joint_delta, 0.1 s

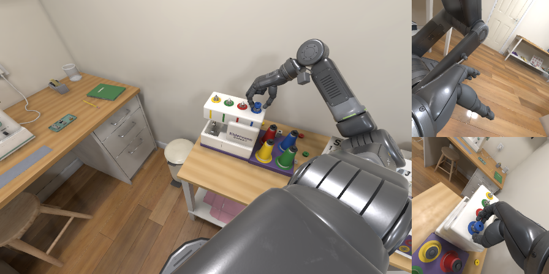R joints -14 65 43 99 92 -90 -38, 335 -520 1025, -1 0 -100, 83 56 -1, 32, tips 15 23 124, 24 70 126, 6 70 125, -10 40 65, -22 39 57. L joints -2 17 -26 30 41 -94 -107, -82 334 540, -77 44 -47, 51 86 -3, 96, tips 15 12 123, 21 -106 124, 4 -106 125, -13 -107 122, -28 -104 102. Torso joints 332. Base. Head -37 49. Camera 58 -49 1420, 51 -40 -76, -61 -80 1

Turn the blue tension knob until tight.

R575594349376657450225500t500500500i500500500m500500500r500500501l500501501 L499501500503500499500500 B500500500
